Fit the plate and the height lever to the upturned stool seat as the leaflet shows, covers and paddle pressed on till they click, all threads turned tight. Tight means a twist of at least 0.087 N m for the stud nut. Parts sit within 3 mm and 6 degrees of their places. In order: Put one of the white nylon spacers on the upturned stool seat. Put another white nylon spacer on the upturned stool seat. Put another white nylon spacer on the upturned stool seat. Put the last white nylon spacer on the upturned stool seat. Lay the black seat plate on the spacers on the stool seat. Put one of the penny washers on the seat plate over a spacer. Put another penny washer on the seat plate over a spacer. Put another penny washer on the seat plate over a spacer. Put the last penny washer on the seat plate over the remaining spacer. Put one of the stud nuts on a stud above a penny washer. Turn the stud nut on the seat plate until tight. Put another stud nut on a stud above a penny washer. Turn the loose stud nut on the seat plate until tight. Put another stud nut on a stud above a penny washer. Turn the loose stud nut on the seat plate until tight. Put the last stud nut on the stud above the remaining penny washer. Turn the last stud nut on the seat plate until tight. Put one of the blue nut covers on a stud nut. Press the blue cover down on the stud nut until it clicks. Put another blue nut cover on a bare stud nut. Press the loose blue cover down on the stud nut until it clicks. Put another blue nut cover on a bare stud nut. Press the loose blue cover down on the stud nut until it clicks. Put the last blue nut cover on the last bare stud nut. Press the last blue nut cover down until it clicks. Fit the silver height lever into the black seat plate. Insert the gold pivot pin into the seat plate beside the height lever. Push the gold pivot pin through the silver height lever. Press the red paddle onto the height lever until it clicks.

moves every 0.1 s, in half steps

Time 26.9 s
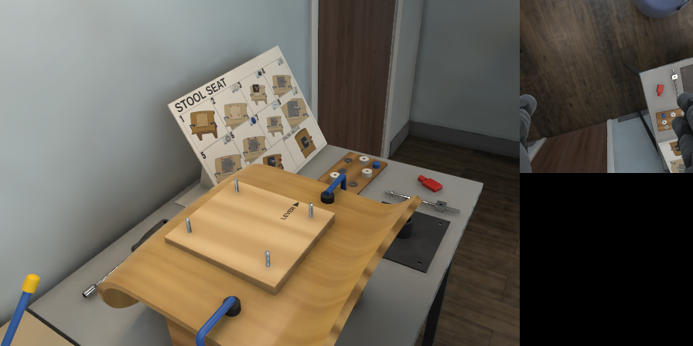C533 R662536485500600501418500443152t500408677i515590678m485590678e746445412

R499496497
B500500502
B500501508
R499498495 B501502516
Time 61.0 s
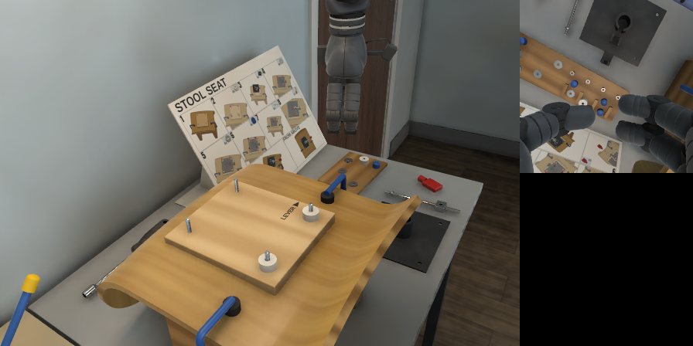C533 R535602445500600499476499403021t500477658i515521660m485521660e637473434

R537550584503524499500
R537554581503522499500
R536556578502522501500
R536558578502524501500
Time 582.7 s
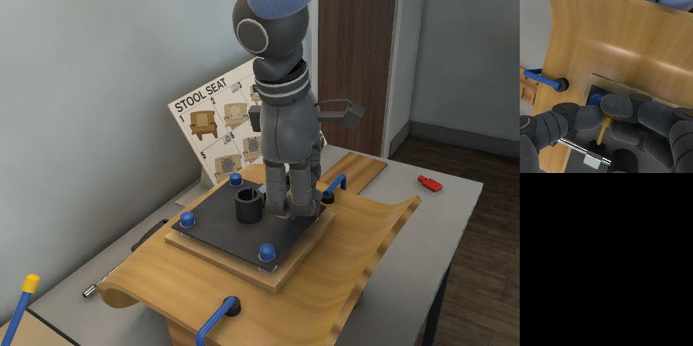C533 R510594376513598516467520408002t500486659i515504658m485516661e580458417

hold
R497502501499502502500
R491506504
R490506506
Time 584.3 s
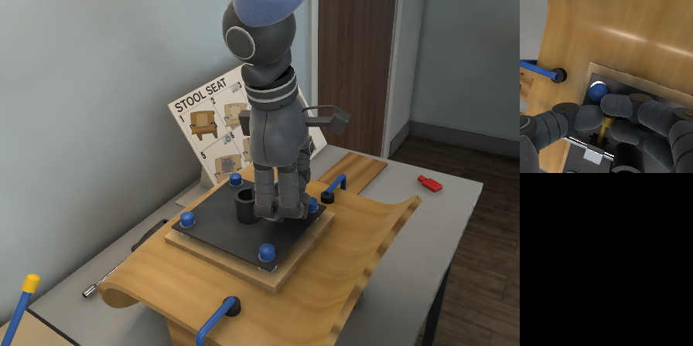C533 R507597379513598515466518408002t500486659i515504658m485515661e578460418

hold
R503498499502500504500
R500500500504500505500
R499500502504500505500
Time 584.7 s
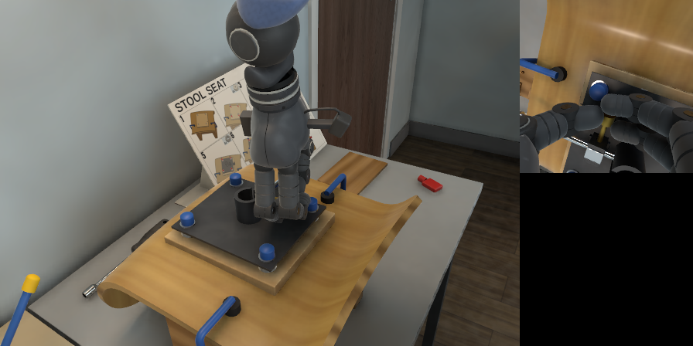C533 R507597379511598516466519408002t500486659i515504658m485515661e578460418

R496500502504500505500
R499498502502500504500
hold
hold
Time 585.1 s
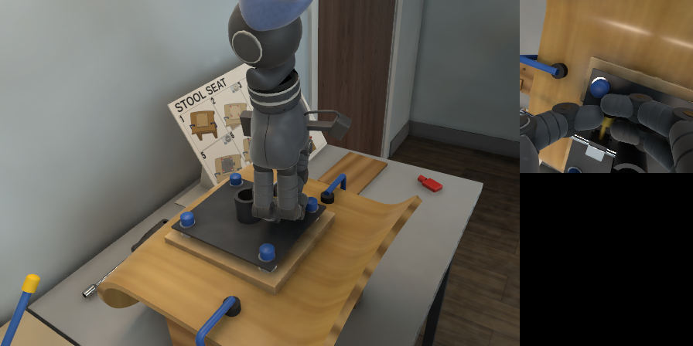C533 R506598380509598518466520408002t500486659i515504658m485515661e578460418

hold
Rt500503499m500495498
Rt500500499m500499500
Rt500498500i500502500m500502500
Rt500497500i500503500m500503500
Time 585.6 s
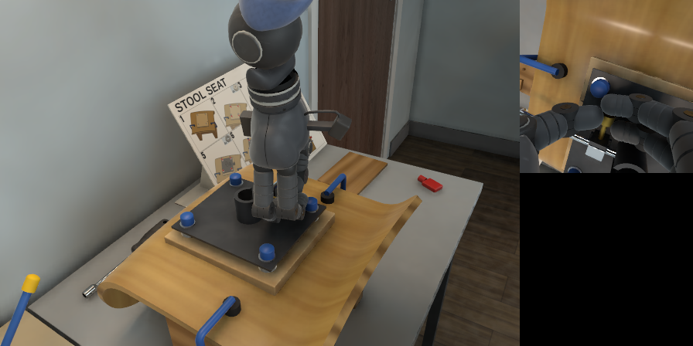C533 R506598380509598518466520408002t500485659i515504658m485516661e578460418

Rt500496500i500505500m500505500
Rt500489500i500517501m500511499
Rt500483499i500523502m500517500
Ri500521502m500513499
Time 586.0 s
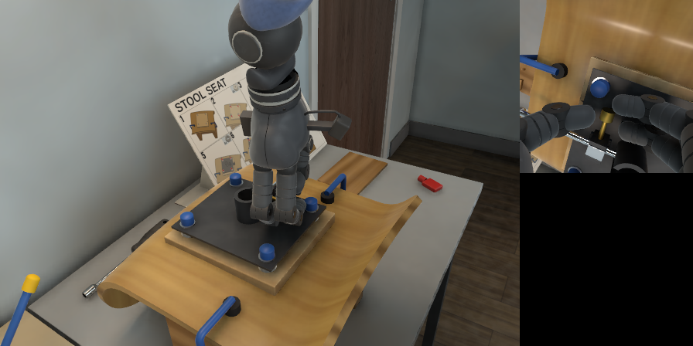C533 R506598380509598518466520408020t500477659i515515658m485524661e578460418

Ri500513501m500506499
hold
Rt500499501
hold
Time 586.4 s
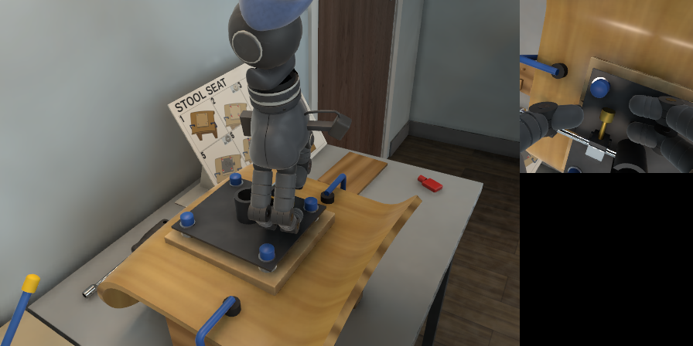C533 R506598380509598518466520408044t500465659i515532660m485533660e578460418

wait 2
R502494497t500500499
R502488497
R500482496
R500480496
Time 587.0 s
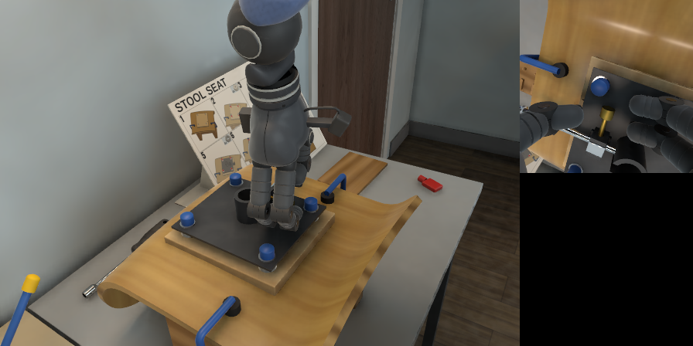C533 R506596379509598518466520408044t500466658i515532660m485533660e579459417

R508484498496504502500
R522494501490514506500
R534502506485520510500
R537506508484522512500e580536553
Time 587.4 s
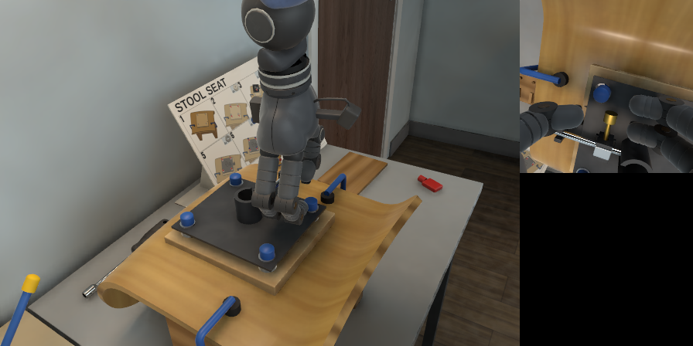C533 R509595380506599511457512411044t500466658i515532660m485533660e588464425

R536504505484522512500e580522537
R535502504485522510500
R527502502489516507500
R513502501
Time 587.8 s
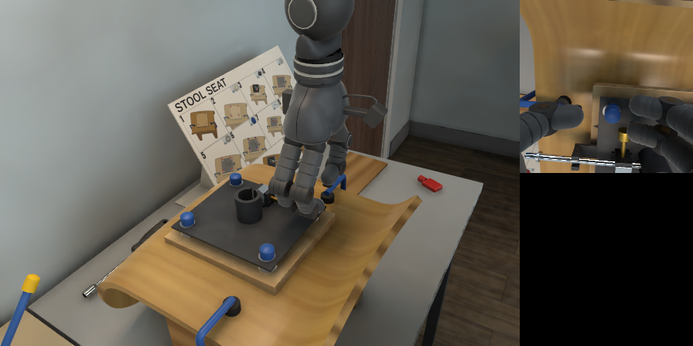C533 R515596380499600500444499417044t500466658i515532660m485533660e604469432

hold
hold
hold
hold
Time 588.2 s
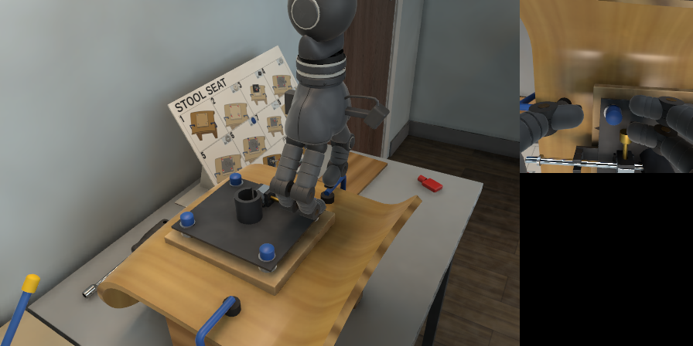C533 R515597381499600499443499418044t500466658i515532660m485533660e605469432

R503504499
R500514500
R500518500
R500516500
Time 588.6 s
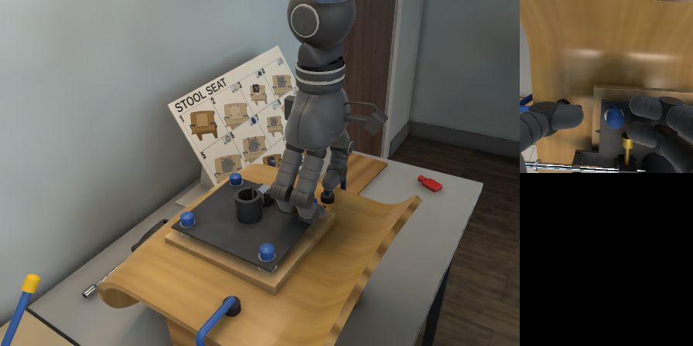C533 R515599381499600500443499418044t500466658i515532660m485533660e603471433

R500508500
R497500501
R495496504
R493496505
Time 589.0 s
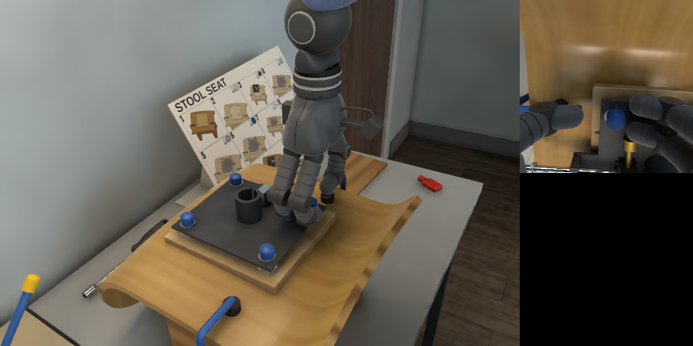C533 R514601382499600499443499418044t500466658i515532660m485533660e602472434

R493496505
R493496505
R493498505
R494498503
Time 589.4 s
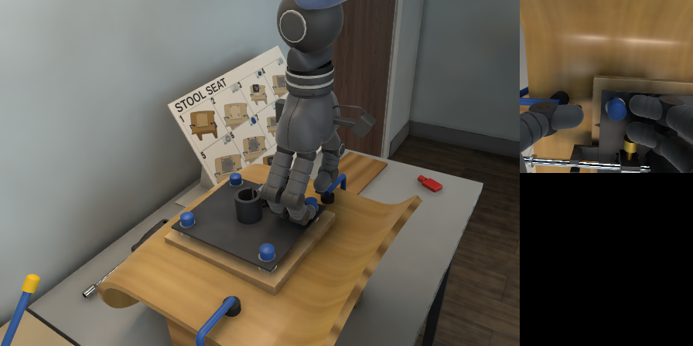C533 R512601383499600499443499418044t500466658i515532660m485533660e601472434

R494496503
R493496505
R493496505
R495498504
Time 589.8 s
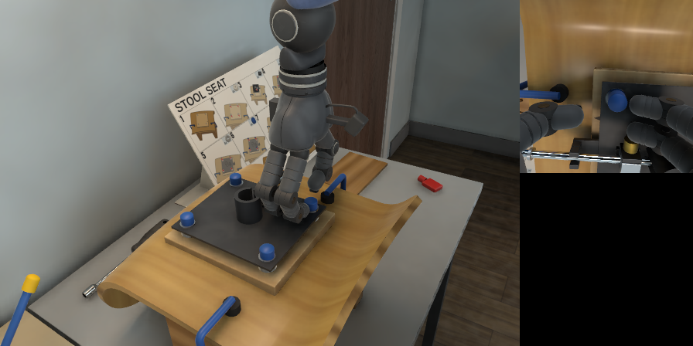C533 R510601384499600500443499418044t500466658i515532660m485533660e600472434

R499498502
hold
R504496498
R507496495
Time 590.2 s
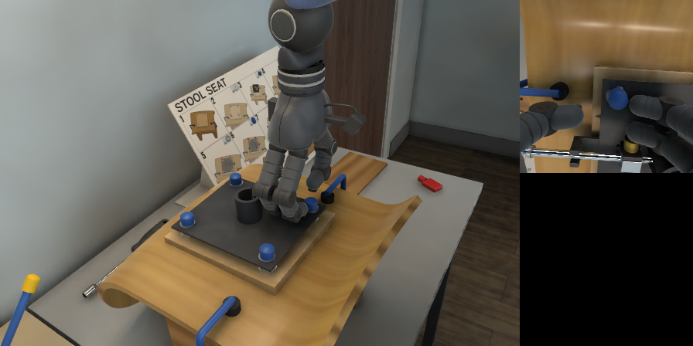C533 R510601385499600500444499417044t500466658i515532660m485533660e600472434

R511496493
R515496490
hold
R505496496
